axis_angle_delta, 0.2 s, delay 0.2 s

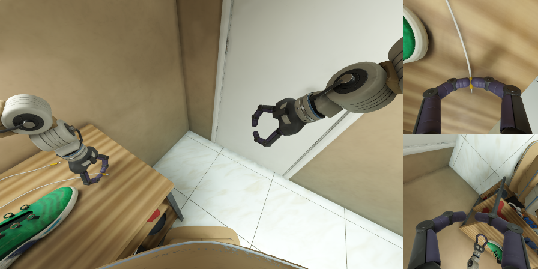R 401 -163 210, 39 42 -82, -90 0 -43, 14, tips 0 -16 130, 0 15 131. L 343 392 16, 1 1 -100, 99 -14 0, 1, tips 0 9 130, 0 -8 130. Base. Head 0 48. Camera 104 0 520, 67 0 -74, 0 -100 0

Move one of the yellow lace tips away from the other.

right position: 0.0 0.0 0.0; gripper: 1.4; thumb: 0.0 0.0 0.0; index: 0.0 0.0 0.0
left position: -4.4 -4.0 -0.5; rotation: -0.02 0.03 -1.00 10.0; gripper: 0.0; thumb: 0.0 -0.3 -0.2; index: 0.0 0.5 -0.2
base: 0.0 0.0 0.0
head: 0.0 -0.1
